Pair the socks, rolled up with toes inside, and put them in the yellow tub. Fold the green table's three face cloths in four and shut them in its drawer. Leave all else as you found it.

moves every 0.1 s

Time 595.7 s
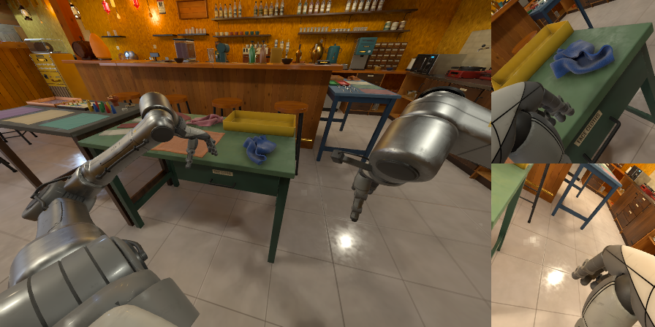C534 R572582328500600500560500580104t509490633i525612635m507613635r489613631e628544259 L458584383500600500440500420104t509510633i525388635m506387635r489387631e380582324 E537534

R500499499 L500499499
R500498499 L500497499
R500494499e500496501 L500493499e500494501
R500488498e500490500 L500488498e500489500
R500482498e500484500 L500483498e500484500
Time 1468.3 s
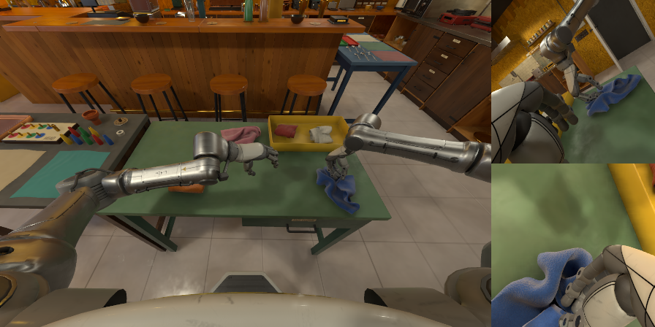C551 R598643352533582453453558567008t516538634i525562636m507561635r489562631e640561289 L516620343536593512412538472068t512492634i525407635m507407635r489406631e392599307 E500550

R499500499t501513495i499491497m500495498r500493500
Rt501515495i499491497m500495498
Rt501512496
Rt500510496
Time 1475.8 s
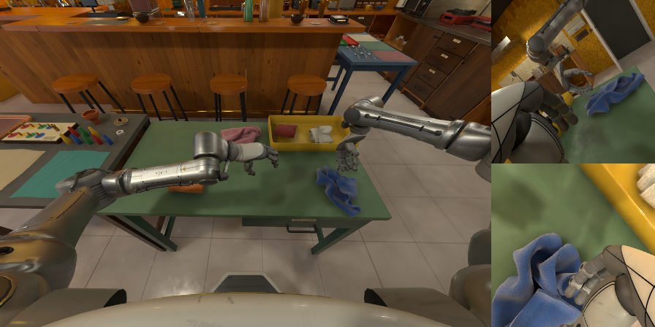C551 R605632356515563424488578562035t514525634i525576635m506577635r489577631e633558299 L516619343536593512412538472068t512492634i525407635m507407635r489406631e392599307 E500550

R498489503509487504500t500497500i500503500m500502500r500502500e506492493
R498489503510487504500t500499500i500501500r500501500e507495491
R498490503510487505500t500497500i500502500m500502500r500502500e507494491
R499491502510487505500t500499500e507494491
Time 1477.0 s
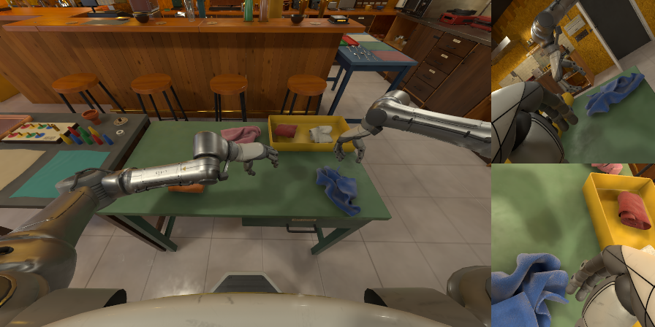C551 R605626362529590467436544563046t514520634i525582635m506582635r488583631e642552286 L516619343536593512412538472068t512492634i525407635m507407635r489406631e392599307 E500550

R498499503505487508500
R497499502505487508500t500499500r500501500
R496499502505486508500
R496499502506486508500
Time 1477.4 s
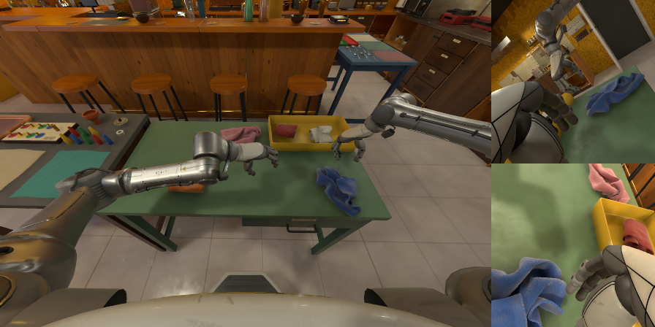C551 R604627364524595479420531552047t513519634i525582635m506582635r488583631e643553284 L516619343536593512412538472068t512492634i525407635m507407635r489406631e392599307 E500550

R496500502505487508500
R496501502505487508500t500499500i500501500m500501500
R495501503505486508500
R495502502505486507500
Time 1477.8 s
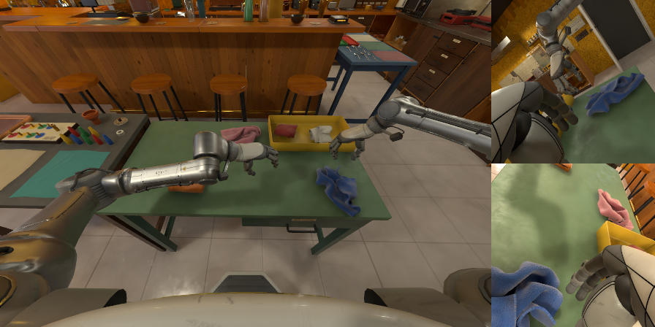C551 R602627366515598490409518537048t513519634i525583635m506583635r488584631e644556283 L516619343536593512412538472068t512492634i525407635m507407635r489406631e392599307 E500550

R496502501505488506500
R496502501504490506500
R497501501503493505500
R497501500502495503500
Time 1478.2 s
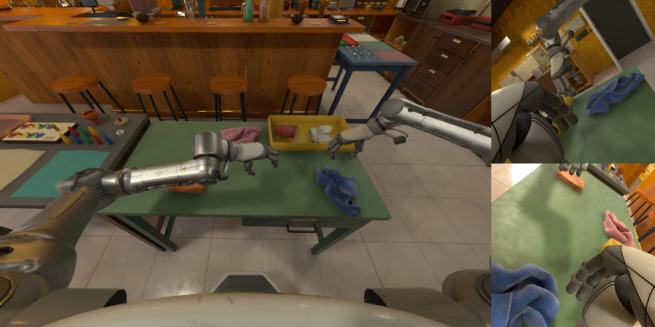C551 R600629367508600498403508523049t513518634i525583635m506583635r488584631e643559283 L516619343536593512412538472068t512492634i525407635m507407635r489406631e392599307 E500550

R499499500501497501500
R499499499
hold
hold
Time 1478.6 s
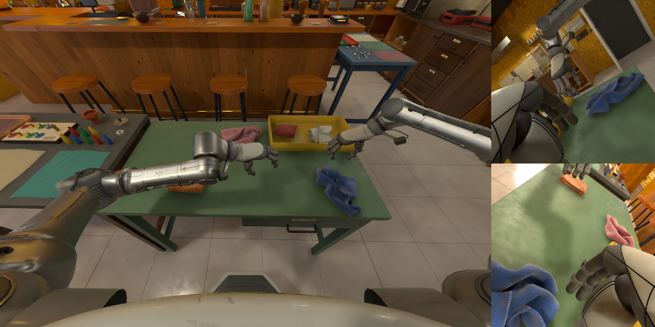C551 R600629367507600499402507521049t513518634i525583635m506583635r488584631e643559283 L516619343536593512412538472068t512492634i525407635m507407635r489406631e392599307 E500550

R499499498500502500500
R499500498500505500500t500502500i500498500m500498500r500498500
R500501497500508499500t500504500m500499500
R501502496500510499500t501509499i499496500m500498500r500496500
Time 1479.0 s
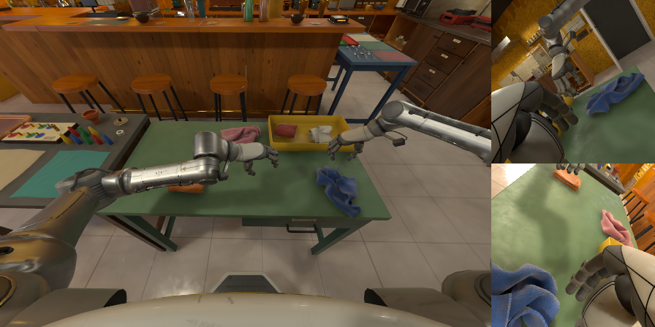C551 R600630367507600498405508529045t514521634i525581635m506582635r488582631e644559282 L516619343536593512412538472068t512492634i525407635m507407635r489406631e392599307 E500550

R500504495500513499500t500502500i500497500m500498500r500498500e504495493
R500505495500515499500t500501500i500499500m500499500r500496500e504495492
R500505496500516499500t500506499i500496499m500497499r500496500e504495492
R500506496500516499500t500502500i500497500m500497500r500497500
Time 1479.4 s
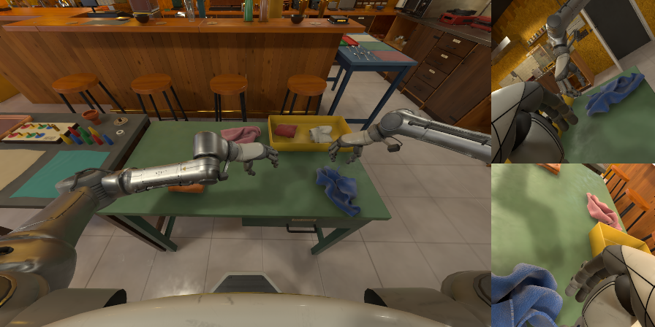C551 R601632365508600495413509548035t515527634i525577635m506579635r488577631e646556278 L516619343536593512412538472068t512492634i525407635m507407635r489406631e392599307 E500550

R501507496500515499500t501503500i500496500m500496500r500496500
R501507496500514499500t500502501i500497501m500496501r500496500
R501508496500512499500i500496500m500496500
R500509495500509500500t500503500i500496500m500495500r500497500
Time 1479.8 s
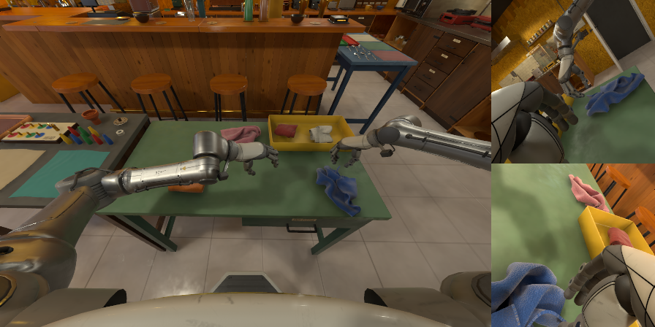C551 R601636364508599493424511564029t515529634i525573636m506574635r489573631e647555275 L516619344536593512412538472068t512492634i525407635m507407635r489406631e392599308 E500550

R500510496500508500500t500504499m500498499
R500510497500507500500t501509498i500495499m500498499
R500511497500505500500t500499500i500499500m500501500
R499510498t500503499i500497499m500499500
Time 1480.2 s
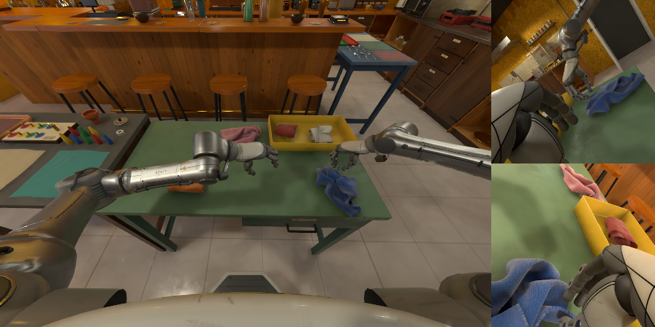C551 R602640363507599492430510570022t516533634i525569635m506573635r489571631e648557274 L516619344536593512412538472068t512492634i525407635m507407635r489406631e392599308 E500550

R499510498t499496501i500502501m500499501
R499510498
R499509498
R499507499
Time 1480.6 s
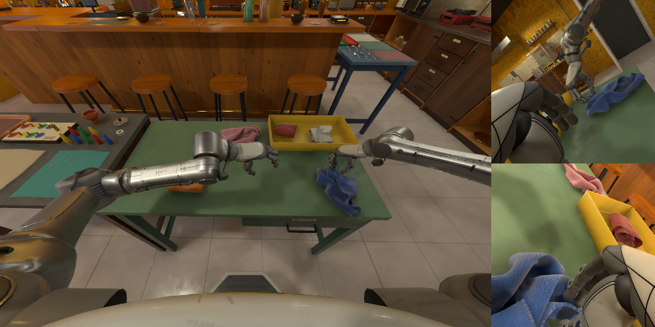C551 R602645363507599492430510570024t515531634i525571636m506571635r489571631e647560274 L516619344536593512412538472068t512492634i525407635m507407635r489406631e392599308 E500550

R499505500
R499503500
R499501499
hold
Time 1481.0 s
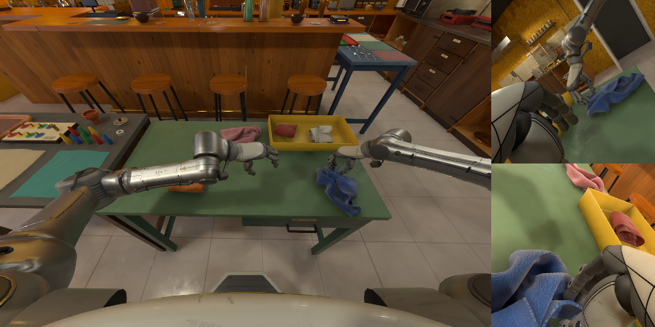C551 R602646363507599492430510570024t515531634i525571636m506571635r489571631e647561274 L516619344536593512412538472068t512492634i525407635m507407635r489406631e392599308 E500550

hold
Rt500502500i500496500m500498500r500498500
Rt501505500i500493500m500495500r500495500
Ri500493499m500495500r500495500
Rt501504500i500493499m500495500r500495500
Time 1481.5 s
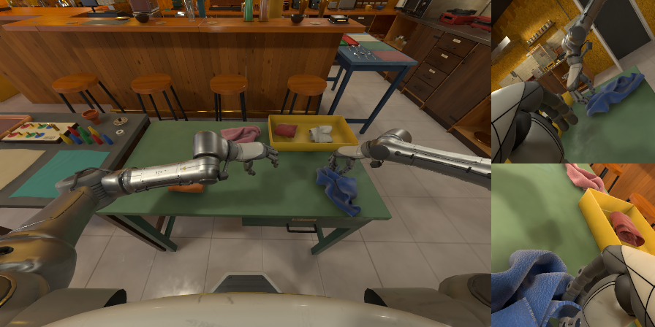C551 R602646363507599492430510570015t516535634i525565636m506567636r489567631e647561274 L516619344536593512412538472068t512492634i525407635m507407635r489406631e392599308 E500550

Rt501504500i500494500m500495500r500495500
Rt501504500m500495500r500495500
Rt501504500i500495500m500494500r500495500
Rt501504500i500494499m500494499r500495500
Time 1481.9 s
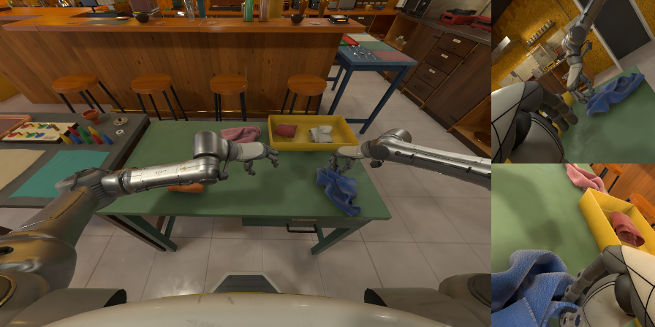C551 R602646363507599492430510570004t517539634i525559636m506561636r489561631e647561274 L516619344536593512412538472068t512492634i525407635m507407635r489406631e392599308 E500550

Rt501504500i500494499m500494499r500495500
Rt501505500i500494499m500494500r500495500
Rt500503500r500495500
Rt500502499m500494499r500495500
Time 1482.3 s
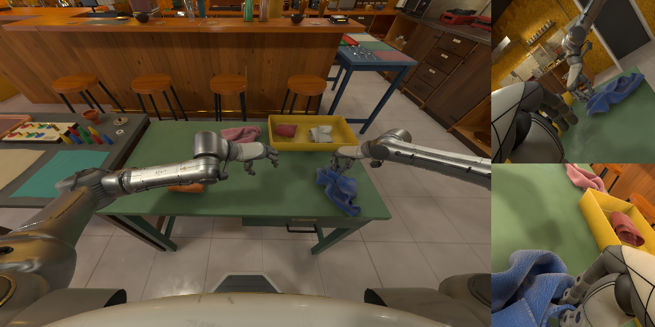C551 R602646363507599492430510570002t516538636i526556636m506557637r489555632e647561274 L516619344536593512412538472068t512492634i525407635m507407635r489406631e392599308 E500550

Rt501511497i498494498m500496498
Rt502519495i497491497m500495497
Rt503525492i496488495m500494496
Rt503523492
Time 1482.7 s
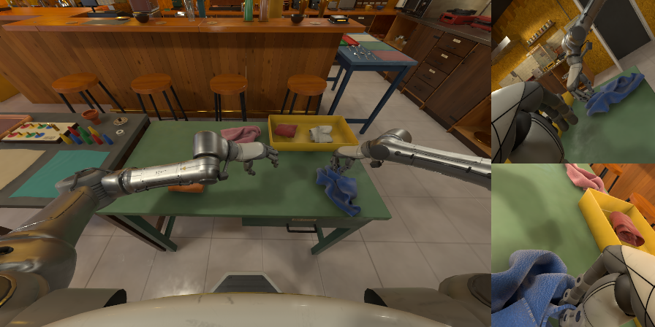C551 R602646363507599492430510570000t517540636i525556636m507557637r489551632e647561274 L516619344536593512412538472068t512492634i525407635m507407635r489406631e392599308 E500550

Rt503523492m499492496
Rt503522492
Rt503522492
Rt503522492
Rt503522492
Rt503522492
Rt503522492
Rt503522492
Rt503522492
Rt503522492
Rt503522492
Rt503522492
Rt503522492
R499498499t503522492
R499494499501501500500t503522492 L496498499500499500500
R499489500t503522492 L493498499499498500500
